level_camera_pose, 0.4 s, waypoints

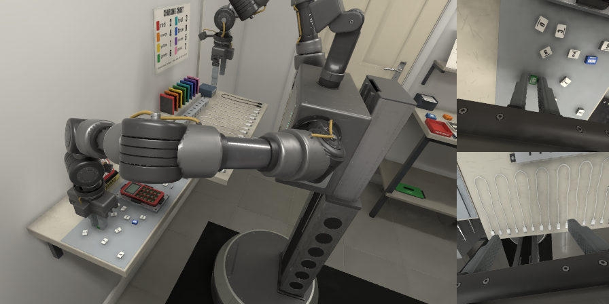R 11 368 992, 0 100 0, 23 0 97, 110. L -275 627 459, 0 100 0, 94 0 -34, 17. Base. Camera 645, 8 59 80, 99 -14 0
R503592498500600500523500597110 L431657365500600500594500466017 B500500500

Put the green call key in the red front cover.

L431657365500600500594500466009
